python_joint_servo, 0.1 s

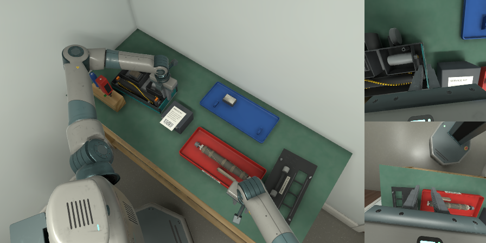R joints 105 21 -108 115 -83 73 -120, 504 -41 183, 0 0 -100, -50 86 0, 40. L joints 35 90 -54 107 84 -71 -126, 415 602 63, 0 0 -100, 59 -81 0, 16. Torso joints 748. Base. Camera 299 -163 1297, 10 44 -89, 93 -35 -7
right.servo_j([1.831, 0.373, -1.889, 2.011, -1.447, 1.269, -2.086])
right.gripper.move(0.040)
left.servo_j([0.612, 1.577, -0.951, 1.876, 1.467, -1.245, -2.196])
left.gripper.move(0.016)
torso.move(0.748)
base.move(0.000, 0.000, 0.000)

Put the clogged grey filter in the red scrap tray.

right.servo_j([1.831, 0.373, -1.889, 2.012, -1.447, 1.269, -2.085])
left.servo_j([0.631, 1.641, -0.929, 1.874, 1.536, -1.270, -2.124])
left.gripper.move(0.044)
